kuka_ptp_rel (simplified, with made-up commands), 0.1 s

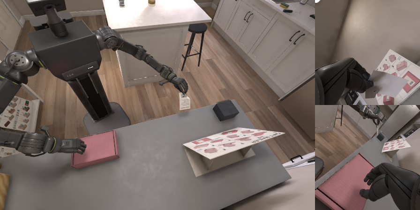R joints 58 59 -59 108 91 -68 -28, 476 -200 966, -3 -6 -100, 35 94 -7, 19, tips 13 24 105, 17 56 105, 3 55 105, -11 56 102, -23 58 92. L joints -17 46 18 103 -2 5 40, 528 457 999, 88 8 -47, -48 15 -87, 0, tips 13 -33 104, 17 -41 105, 4 -41 105, -10 -37 101, -23 -40 92. Torso joints 741. Base. Camera 845 -41 1689, -41 37 -84, 59 80 7

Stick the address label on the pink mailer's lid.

R: PTP_REL {A1 0.01, A2 0.06, A3 0.01, A4 0.21, A5 -0.06, A6 0.01, A7 0.16}
R: GRIP(19.2)
L: PTP_REL {A1 -0.15, A2 -0.01, A3 0.15, A4 0.05, A5 0.03, A6 0.08, A7 0.03}
SET_base({forward -5.6, left -20.1, turn_left 0.08})
